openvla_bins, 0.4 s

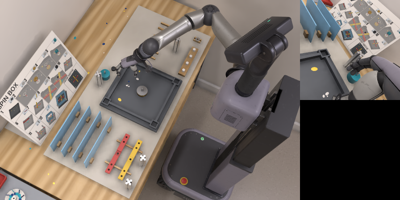R -103 -115 1669, -5 60 80, -100 -5 -3, 54, tips 13 8 105, 19 75 106, 5 74 105, -8 34 54. Base. Camera 1608, 6 -41 -91

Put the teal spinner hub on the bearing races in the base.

73 101 133 154 138 147 196 128 124 128 128 129 127 128 129 128 128 127 129 128 128 128
